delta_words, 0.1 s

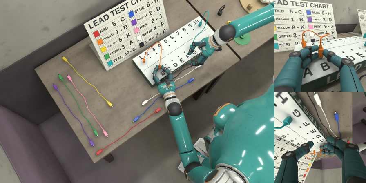R 263 1216 585, -49 87 -8, 15 0 -99, 35, tips 0 -27 145, 12 26 147, -12 26 147. L 110 1278 552, -27 11 96, 96 6 26, 8, tips 0 14 144, 12 -12 146, -12 -11 147. Base. Camera 1351, 0 95 32, 100 0 0

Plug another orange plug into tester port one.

R right 0 open 1t500500500i500500500m500500500 L down 9 near 1 tipnear 1 close 8t500487494i500511495m500512495 B500500500
